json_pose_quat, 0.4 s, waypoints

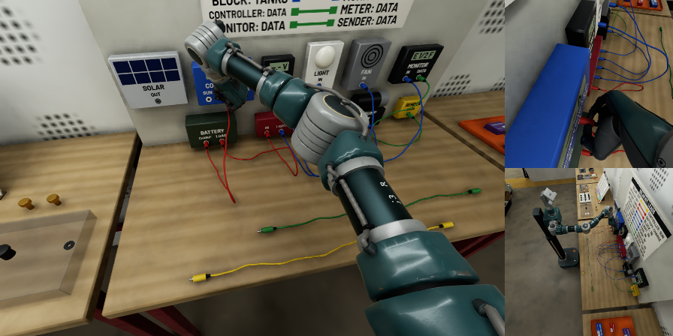R 764 -70 179, 50 30 -81, -10 -91 -40, 1, tips 18 34 107, 19 56 108, 7 44 63, -11 43 56, -22 42 51. Base. Head -12 45. Camera 135 -19 520, 69 -15 -71, -21 -98 0
{"arm": {"position": [0.764, -0.070, 0.179], "rotation": [0.187, -0.946, 0.103, -0.243], "gripper": 0.001, "thumb": [0.018, 0.034, 0.107], "index": [0.019, 0.056, 0.108], "middle": [0.007, 0.044, 0.063], "ring": [-0.011, 0.043, 0.056], "little": [-0.022, 0.042, 0.051]}, "base": [0.000, 0.000, 0.000], "head": [-0.210, 0.784]}

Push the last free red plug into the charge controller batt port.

{"arm": {"position": [0.770, -0.069, 0.179], "rotation": [0.187, -0.947, 0.105, -0.241], "gripper": 0.000, "thumb": [0.021, 0.053, 0.093], "index": [0.023, 0.035, 0.094], "middle": [0.007, 0.045, 0.063], "little": [-0.022, 0.041, 0.051]}}
